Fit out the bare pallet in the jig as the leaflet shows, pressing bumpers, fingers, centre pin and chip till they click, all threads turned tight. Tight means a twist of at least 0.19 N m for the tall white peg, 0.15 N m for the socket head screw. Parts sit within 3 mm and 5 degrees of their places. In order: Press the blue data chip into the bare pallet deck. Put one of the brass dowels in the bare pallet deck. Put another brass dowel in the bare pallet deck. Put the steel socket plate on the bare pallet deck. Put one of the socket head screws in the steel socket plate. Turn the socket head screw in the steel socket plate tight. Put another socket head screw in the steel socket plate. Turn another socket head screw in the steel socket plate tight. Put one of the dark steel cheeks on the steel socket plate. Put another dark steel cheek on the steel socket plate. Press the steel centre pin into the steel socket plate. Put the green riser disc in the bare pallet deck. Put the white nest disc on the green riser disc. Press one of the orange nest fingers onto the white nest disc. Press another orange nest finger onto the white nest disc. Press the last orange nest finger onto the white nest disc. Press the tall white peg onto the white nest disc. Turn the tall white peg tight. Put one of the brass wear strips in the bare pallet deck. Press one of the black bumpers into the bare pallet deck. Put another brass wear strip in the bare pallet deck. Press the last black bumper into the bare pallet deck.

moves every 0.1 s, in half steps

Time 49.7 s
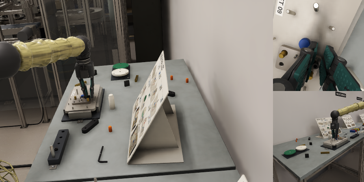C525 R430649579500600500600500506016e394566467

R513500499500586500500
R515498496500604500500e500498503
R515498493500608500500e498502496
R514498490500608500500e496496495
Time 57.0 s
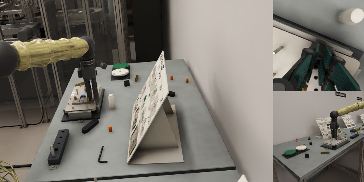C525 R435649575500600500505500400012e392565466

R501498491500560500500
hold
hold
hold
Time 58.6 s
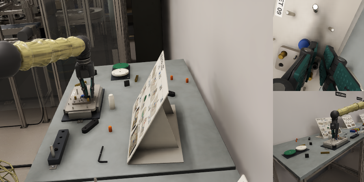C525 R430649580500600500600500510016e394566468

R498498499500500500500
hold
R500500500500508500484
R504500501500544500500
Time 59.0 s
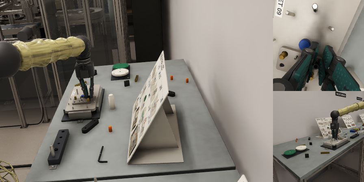C525 R430649580500600500600500503012e394566468

R513498499500582500500e503496507
R515498496500600500500e500496503
R515498493500606500500e498498499
R512498489500608500500e496498495
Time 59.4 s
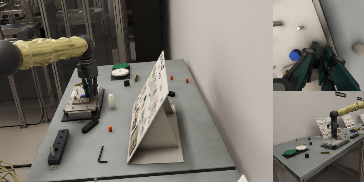C525 R434649579500600500575500434012e394565468

R510498485500608500500e495496494
R509498484500608500500e494500491
R504498483500606500500e492500490
R500498486500596500500e492498490
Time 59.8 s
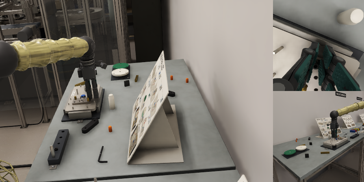C525 R435649575500600500505500400012e392565466

R500498490500560500500e495498494
R500498497
hold
hold
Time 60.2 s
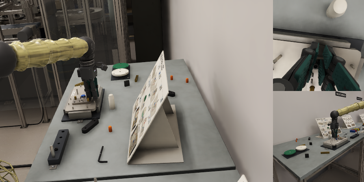C525 R435649574500600500487500401012e392565465

R499498509498456499510
R499498516498414499504e510500514
R495498518500398500500e509506511
R492500514500396500500e505504506
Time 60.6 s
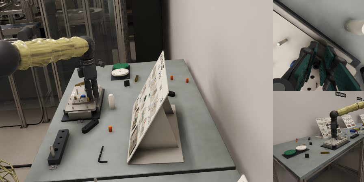C525 R435649577500600500537500407016e393565467

R491500513498394499500e505504506
R486500512498394499500e504504505
R484498513500392500500e502502501
R481498509500390500500e502504501
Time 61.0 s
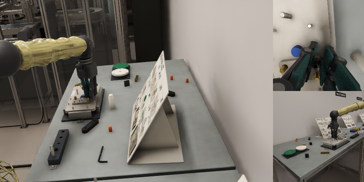C525 R432649580500600500596500472016e394565468

R482500505498400499500e500502497
R489500502500438500500e498502496
R497498500500478500500e498500496
hold
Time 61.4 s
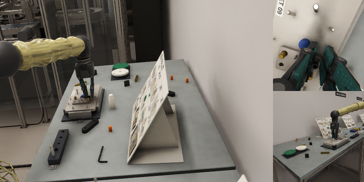C525 R430649580500600500599500510016e394566468

hold
R506500499500546500484
R513500499500590500500e502498504
R515498496502606501500e500498503
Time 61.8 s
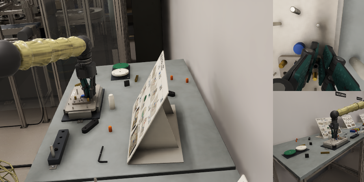C525 R432649579500600500595500468012e394565468

R516498494502608501500e498498499
R514498490500610500500e498498499
R512498486500608500500e494498491
R508498486500608500500e495498494
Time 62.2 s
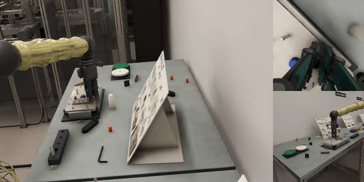C525 R435649577500600500541500409012e393565467

R505498486498606499500e494498491
R502498487500594500500e492500490
R501498491500556500500
hold
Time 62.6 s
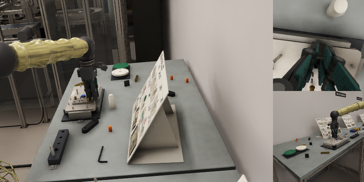C525 R435649574500600500487500401012e392565465

hold
R500498503498492499510
R500498510498456499504
R499498516498416499500e510500514
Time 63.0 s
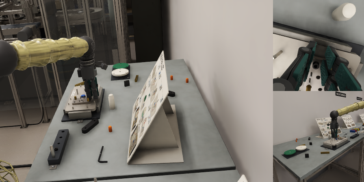C525 R435649576500600500509500400016e392564466

R496500517500400500500e508502510
R492500514500396500500e505504506
R490498515500396500500e505504506
R486498512498392499500e505506506
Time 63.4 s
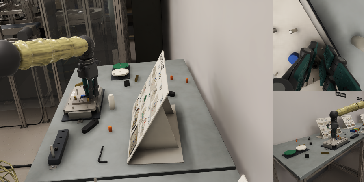C525 R434649579500600500577500436016e394565468

R485500511498392499500
R483500507500392500500
R482498505500400500500e500508497
R489498502500438500500e500508497
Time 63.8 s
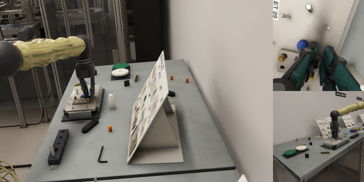C525 R430649580500600500600500506016e394566468

R494500501500478500500
hold
hold
R507498500500546500484
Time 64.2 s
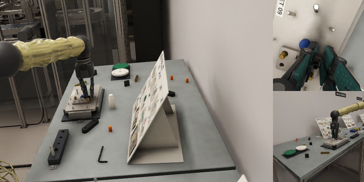C525 R430649580500600500600500506016e394566468

R514500498500590500500
R516500494500606500500e500498500
R516500491500608500500e498500496
R512500489500610500500e496500492
